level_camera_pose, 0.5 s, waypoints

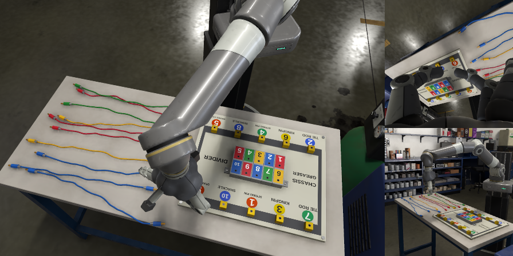R -24 711 278, 8 100 5, -72 2 69, 22, tips 0 -24 158, 30 124 157, 0 22 160, -30 124 157. Base. Camera 919, 0 83 56, 100 0 0
R494678319508600505428502569022t500500500i500500500m500500500r500500500 B500500500

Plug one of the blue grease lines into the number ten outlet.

R478681318502600505480496598022
